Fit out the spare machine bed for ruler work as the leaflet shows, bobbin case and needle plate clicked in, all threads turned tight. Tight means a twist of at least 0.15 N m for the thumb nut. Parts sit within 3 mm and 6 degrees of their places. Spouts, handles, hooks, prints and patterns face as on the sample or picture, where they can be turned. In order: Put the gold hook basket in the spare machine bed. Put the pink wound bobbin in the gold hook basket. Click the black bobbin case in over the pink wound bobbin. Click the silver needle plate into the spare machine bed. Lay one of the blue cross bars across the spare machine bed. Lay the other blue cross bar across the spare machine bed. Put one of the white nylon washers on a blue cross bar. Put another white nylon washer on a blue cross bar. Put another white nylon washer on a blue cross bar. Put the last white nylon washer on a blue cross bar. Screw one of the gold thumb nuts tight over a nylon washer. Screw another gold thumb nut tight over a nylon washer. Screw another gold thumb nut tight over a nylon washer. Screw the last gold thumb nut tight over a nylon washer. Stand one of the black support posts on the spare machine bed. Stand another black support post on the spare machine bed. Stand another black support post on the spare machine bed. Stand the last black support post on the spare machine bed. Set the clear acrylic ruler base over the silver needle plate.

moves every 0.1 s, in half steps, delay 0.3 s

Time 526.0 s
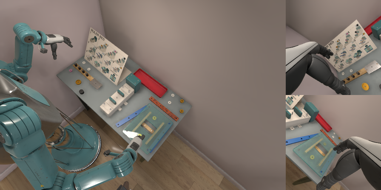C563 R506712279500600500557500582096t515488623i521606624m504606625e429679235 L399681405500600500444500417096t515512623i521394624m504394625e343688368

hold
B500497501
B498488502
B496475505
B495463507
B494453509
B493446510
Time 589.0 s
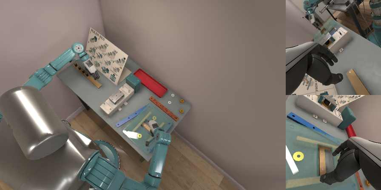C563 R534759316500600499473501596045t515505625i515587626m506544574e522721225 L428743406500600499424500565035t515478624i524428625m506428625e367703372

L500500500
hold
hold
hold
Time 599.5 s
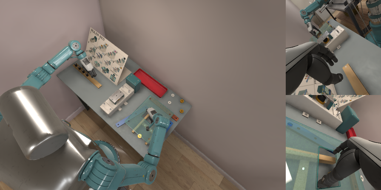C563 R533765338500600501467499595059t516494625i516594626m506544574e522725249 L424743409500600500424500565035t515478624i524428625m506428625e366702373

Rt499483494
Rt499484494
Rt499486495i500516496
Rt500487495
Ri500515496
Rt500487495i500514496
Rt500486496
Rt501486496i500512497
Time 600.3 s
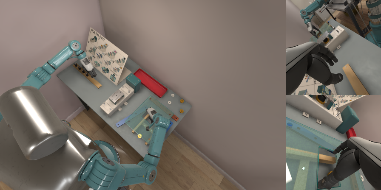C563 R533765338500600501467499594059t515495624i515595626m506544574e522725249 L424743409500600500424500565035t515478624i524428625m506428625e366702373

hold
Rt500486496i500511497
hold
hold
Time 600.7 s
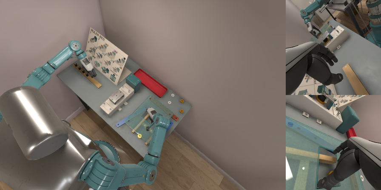C563 R533765338500600501467499594060t516495624i515595626m506544574e522725249 L424743409500600500424500565035t515478624i524428625m506428625e366702373

hold
Ri500511497
hold
Ri501510498
hold
Ri501509498
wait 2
Ri500510498
hold
R500502500t501487496i500510498
R500490500497502500500t501487495
R500476497497506500500t502487496i500511497
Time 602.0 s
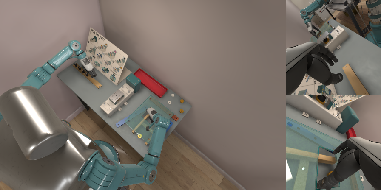C563 R533765338500600501467499595060t516493623i516594626m506544574e522725249 L424743409500600500424500565035t515478624i524428625m506428625e366702373

R502470489500518500500t500490496i499512496
R502478477500532503500t498506503i499501500
R501486469499546504500t498511504i500497501
R502490462499552504500t499510504e471520455
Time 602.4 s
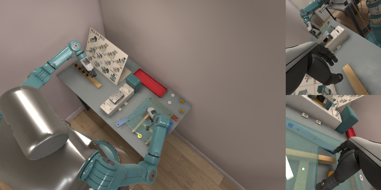C563 R533762338500600500471500596076t518482620i516603625m506544574e523725248 L424743409500600500424500565035t515478624i524428625m506428625e366702373

R500492457500554506500t499506502e462522455
R502494456500554506500e458522457
R502496456500554506500
R502498456502554504500
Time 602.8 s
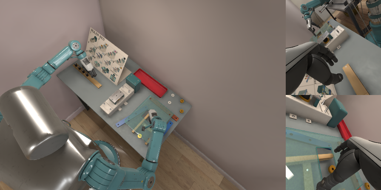C563 R533759332497600500499500600066t516491624i515601625m506544574e519727241 L424743409500600500424500565035t515478624i524428625m506428625e366702373

R500500455502554504500
R500500455503552505500
R499500456503552505500
R500502457502554504500
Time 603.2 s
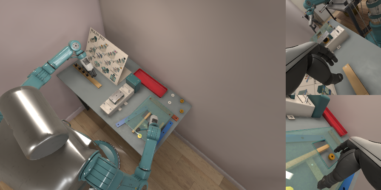C563 R534758322494600503537500593064t515493624i515601625m506544574e510732232 L424743409500600500424500565035t515478624i524428625m506428625e366702373

R500504457503554503500
R500504455503554503500
R499504453503554503500
R499504456503554503500e446506495
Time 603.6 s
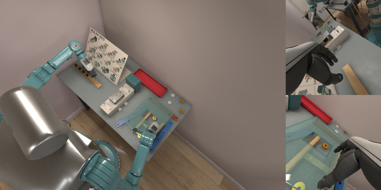C563 R534758312492599509574500568064t515493624i515601625m506544574e494737227 L424743409500600500424500565035t515478624i524428625m506428625e366702373

R499506456504552501500e468498482
R499508456504552501500e484494475
R499508456504554501500e490494478
R499510459504554501500e484496488
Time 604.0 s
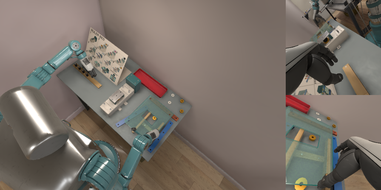C563 R534759303495599515594500534064t515493624i515601625m506544574e483738225 L424743409500600500424500565035t515478624i524428625m506428625e366702373

R499512459506554500500e483498492
R498514458504554498500e490498491
R499516459504554498500e491498495
R499518462504552498500e492500500
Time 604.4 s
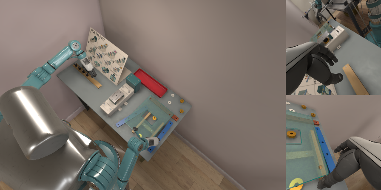C563 R534761295500598519600500500063t515493624i515601625m506544574e480737222 L424743409500600500424500565035t515478624i524428625m506428625e366702373

R497522468504550498500e492504506
R497524476504544498500e484508515
R499522486501536499500e480508522
R500518492501526499500e483506522
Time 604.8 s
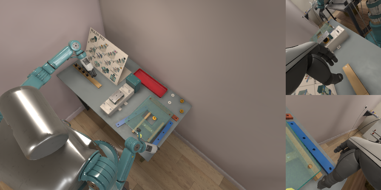C563 R534765285510597521591500458063t515493624i515601625m506544574e477737221 L424743409500600500424500565035t515478624i524428625m506428625e366702373

R500512497501514499500
R500504500500504500500
hold
R500500500
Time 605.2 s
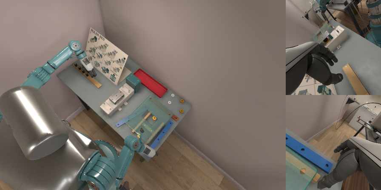C563 R534768282516597520579499439063t515493624i515601625m506544574e474738224 L424743409500600500424500565035t515478624i524428625m506428625e366702373

hold
hold
hold
hold
hold
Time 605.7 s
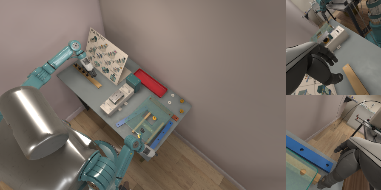C563 R534769282516597519578499437063t515493624i515601625m506544574e474738225 L424743409500600500424500565035t515478624i524428625m506428625e366702373

hold
R500502500
R500504500
R500506500501500501500
R500506500
R500506500
R500506500
R500506500e507498493
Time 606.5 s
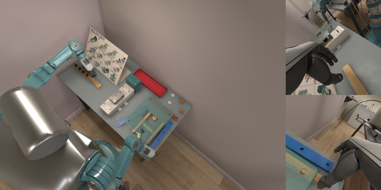C563 R534770282516597520578500437063t515493624i515601625m506544574e474738224 L424743409500600500424500565035t515478624i524428625m506428625e366702373

R499506499e513496488
R499506499e516496488
R500506500e515498489
R500506500
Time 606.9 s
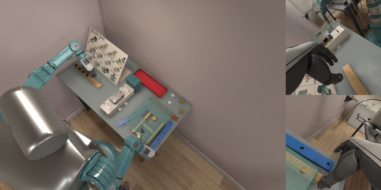C563 R534771282516597520578500437063t515493624i515601625m506544574e474738224 L424743409500600500424500565035t515478624i524428625m506428625e366702373

R500504500
R500502500
hold
hold
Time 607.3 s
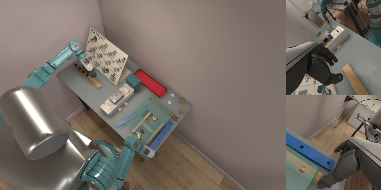C563 R534772282516597520578500437063t515493624i515601625m506544574e477737222 L424743409500600500424500565035t515478624i524428625m506428625e366702373

hold
hold
Rt500499500
Rt500497499i500502499
hold
hold
Ri500501500
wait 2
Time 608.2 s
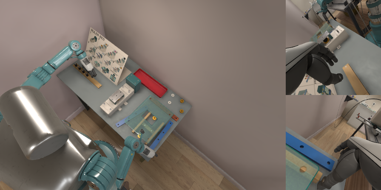C563 R534773282516597520578500437067t515491624i515602624m506544574e477737222 L424743409500600500424500565035t515478624i524428625m506428625e366702373

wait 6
Rt501509501i500492501
Rt501513501i500486500
Rt500514496i500486496
Rt500512490i500489490
Rt500513483i500489483
Rt501510486i501490487
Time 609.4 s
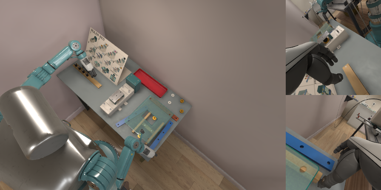C563 R534773282516597520578500437056t516498624i515595626m506544574e477737222 L424743409500600500424500565035t515478624i524428625m506428625e366702373

Rt499506495i500496497
Rt500509498i501493499m500500498
Rt500502498i500498498m500499500
Rt500501497i500500497m500500501
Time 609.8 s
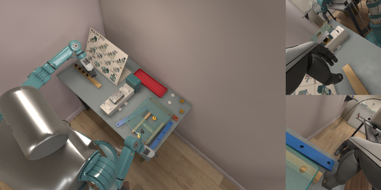C563 R534773282516597520578500437031t516515610i516578610m506544574e477737222 L424743409500600500424500565035t515478624i524428625m506428625e366702373

Rt500499498i500501498m500500501
hold
hold
hold
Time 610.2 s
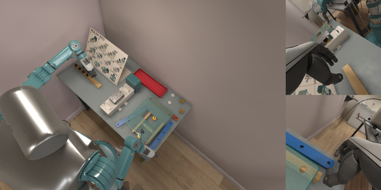C563 R534773282516597520578500437024t516520607i516574608m506543574e477737222 L424743409500600500424500565035t515478624i524428625m506428625e366702373

R499516499e509496490
R497530497e509494487
R501532499
R503524503
hold
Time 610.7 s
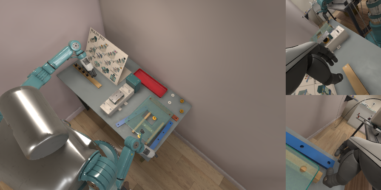C563 R534774282516597520578500437024t516520606i516574607m506544574e478737221 L424743409500600500424500565035t515478624i524428625m506428625e366702373

R500508500
R500508500499500499500t501499501i500500501
hold
hold
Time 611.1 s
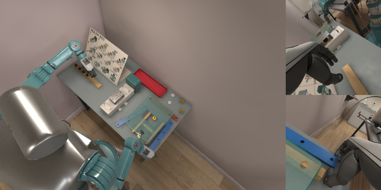C563 R534778282516597520578500437024t516520606i516574607m506544574e478737221 L424743409500600500424500565035t515478624i524428625m506428625e366702373

Rt501504501i500495501
hold
hold
Ri501495500
Ri501495500
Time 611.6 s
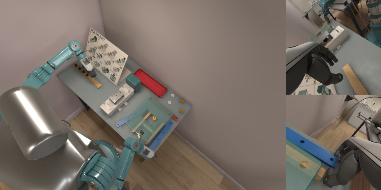C563 R534778282516597520578500437022t516520606i517572608m506544574e478737221 L424743409500600500424500565035t515478624i524428625m506428625e366702373

Rt501503500i501495500
Rt500501501i499500500
Rt500503500i500497499m500500499
Rt500506499i501494497m500500497
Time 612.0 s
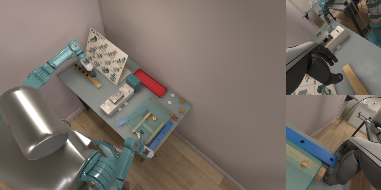C563 R534778282516597520578500437017t517523606i518567608m506544574e478737221 L424743409500600500424500565035t515478624i524428625m506428625e366702373

Rt501509498i502490496
Rt500508498m500500497
Rt500509498i502489496m500500497
R497506492m500500497
R486504477t500509497m500500497
R474504463
R468502458m500500497
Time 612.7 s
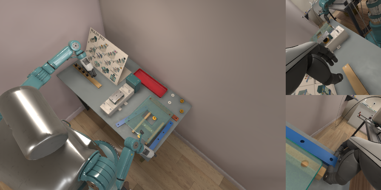C563 R534778282516597520578500437015t517525606i518567608m506544570e478737221 L424743409500600500424500565035t515478624i524428625m506428625e366702373

R466502457e478478453
R468500458m500500497
R471500461
R474498466500500500500m500501498
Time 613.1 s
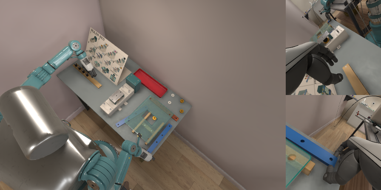C563 R529778277516597520578500437015t518525607i518567608m506544567e474734215 L424743409500600500424500565035t515478624i524428625m506428625e366702373

R480498477t499505497i501491496m500501498
Rt498503498i500494497
hold
hold
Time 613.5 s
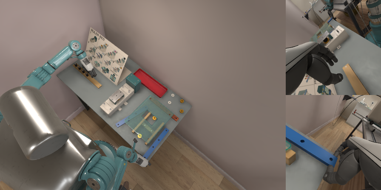C563 R523778269516597520578500437015t518525607i518567608m506544564e469729207 L424743409500600500424500565035t515478624i524428625m506428625e366702373

Rt500501499i501496499
Rt501500500i500499500
Rt500499500i500501500
Rt500498500i500502500
Rt500497500i500502500
Rt500497500i500503499
Rt499495500i499506499m500499504
Rt499497499i499505499m500499506
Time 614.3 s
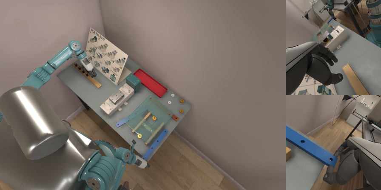C563 R522778267517597520578500437018t517524607i517569609m506545563e468728205 L424743409500600500424500565035t515478624i524428625m506428625e366702373

Rm500500506
Rm500500506
Rm500500506
hold
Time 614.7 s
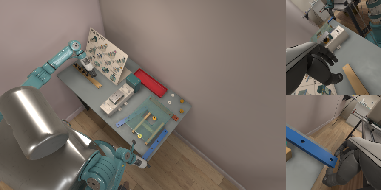C563 R522778267517597520578500437024t517519607i516574608m506544566e468728205 L424743409500600500424500565035t515478624i524428625m506428625e366702373

R501496501
R503490503
R512488513499500501500
R523490528496500504500
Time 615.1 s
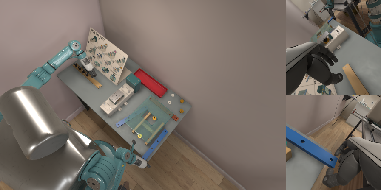C563 R522778267516597520578500437025t516519606i516575608m506544574e468728205 L424743409500600500424500565035t515478624i524428625m506428625e366702373

R533496541493502505500e540534554
R539500546492504506500
R535504542493502507500
R526506531496502504500
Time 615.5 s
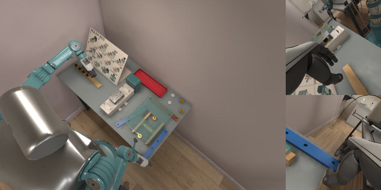C563 R525775271515597518578500437025t516519606i516575608m506544574e473733212 L424743409500600500424500565035t515478624i524428625m506428625e366702373

R515510519497500503500
R508518509499500501500
R503518503
hold
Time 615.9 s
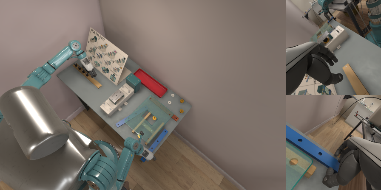C563 R532776279512598514577500436025t516519606i516575608m506544574e478737221 L424743409500600500424500565035t515478624i524428625m506428625e366702373

R500508500
Rt500501500i500498500
Rt500503500i500496499m500500497
Rt501507499i501492498
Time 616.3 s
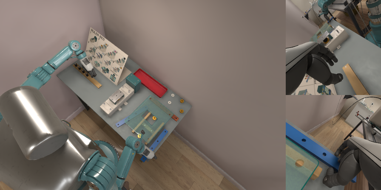C563 R533778280511598514577500436024t516520606i516575607m506544574e478738223 L424743409500600500424500565035t515478624i524428625m506428625e365702373

Rt501514497i502487496m500500497
Rt502522493i503482492m500500497
Rt502519494i503485493m500500497
Rt502521493i503483492m500500497
Rt503521493i504482492m500500497
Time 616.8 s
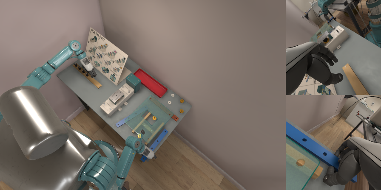C563 R532778280511598514577501436016t516524605i518567605m506544571e478738223 L424743409500600500424500565035t515478624i524428625m506428625e365702373

Rm500500497
Rt502520492i503481491m500500497
hold
R499504499505500494500m500501498
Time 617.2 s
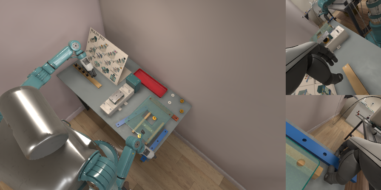C563 R533778280511598514577501436014t517526606i520568606m506544567e478738223 L424743409500600500424500565035t515478624i524428625m506428625e366702373

R497502497509500490500
R497498497515500486500
R499494499519500485500e484486467
R499490499520500483500t503518492i501482490m500500499
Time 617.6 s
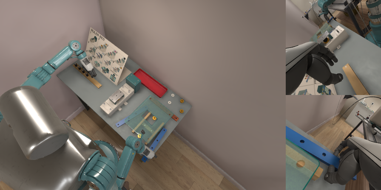C563 R533778280512598515577500436014t516527606i520568607m506544564e478737222 L424743409500600500424500565035t515478624i524428625m506428625e366702373

R499486499520500480500t503514494i501485493m500501498e496482462
R499488499520500480500t503509496i501489495e498480463
R501490499520500483500t502508496i502491496
R500490500519500485500
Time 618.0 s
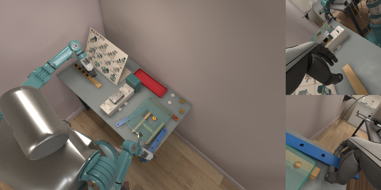C563 R533777280522594527577500436015t516527607i518568607m506545563e474735216 L424743409500600500424500565035t515478624i524428625m506428625e366702373

R499488499518500486500i501492496
R500484500513500488500t501510496i501490495m500499501
R500480500512500489500t501513495i502488494
R500472500511500491500t501514494i503487493
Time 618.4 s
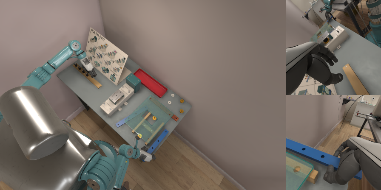C563 R533774281534585540577500436016t518526606i518568607m506546562e473731209 L424743409500600500424500565035t515478624i524428625m506428625e366702373

R499468499509500492500t501516493i503485492
R500462500t501518492i503483491e502494491
R500462500t502520490i503481489
R500474500
